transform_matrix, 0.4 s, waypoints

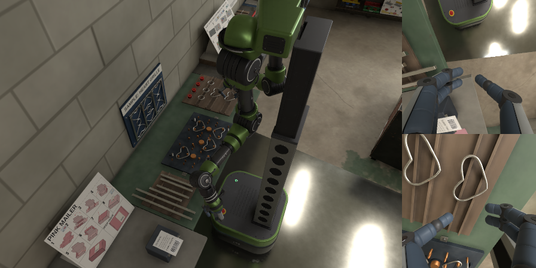R 304 -343 864, 0 1 -100, -90 -44 0, 53, tips 0 -35 133, 12 35 134, -12 35 134. L 71 471 919, 0 0 -100, -94 34 0, 22, tips 0 20 146, 12 -19 147, -12 -19 147. Base. Camera -174 1029 2211, 29 -58 -76, -91 -42 -4
right matrix: 0.438 -0.899 -0.005 0.304 -0.899 -0.438 0.008 -0.343 -0.009 0.001 -1.000 0.864; gripper: 0.053; thumb: 0.000 -0.035 0.133; index: 0.012 0.035 0.134; middle: -0.012 0.035 0.134
left matrix: -0.343 -0.940 0.003 0.071 -0.940 0.343 0.002 0.471 -0.003 -0.002 -1.000 0.919; gripper: 0.022; thumb: 0.000 0.020 0.146; index: 0.012 -0.019 0.147; middle: -0.012 -0.019 0.147
base: 0.000 0.000 0.000

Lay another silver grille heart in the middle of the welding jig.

right matrix: 0.011 -1.000 0.003 0.309 -1.000 -0.011 0.001 -0.389 -0.001 -0.003 -1.000 0.848; gripper: 0.052; thumb: 0.000 -0.035 0.132; index: 0.012 0.034 0.134
left matrix: -0.343 -0.940 0.002 0.071 -0.940 0.343 0.003 0.471 -0.003 -0.001 -1.000 0.919
